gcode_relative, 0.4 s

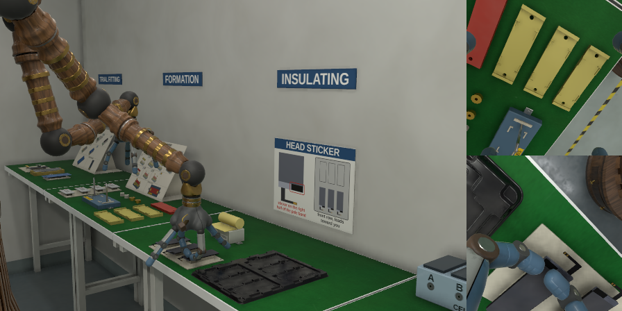R 565 -195 22, -1 5 -100, -27 96 6, 7, tips 0 -13 163, 146 0 157, 0 14 163, -143 0 160. L 479 471 221, 0 0 -100, 0 -100 0, 195, tips 0 110 179, 110 0 179, 0 -110 179, -110 0 179. Camera 168 -1693 591, 34 93 -15, 94 -34 0

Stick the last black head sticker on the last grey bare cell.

T1 G91 G1 X2.4 Y3.5 Z0.1 A0.0 B0.0 C0.0 S7.5
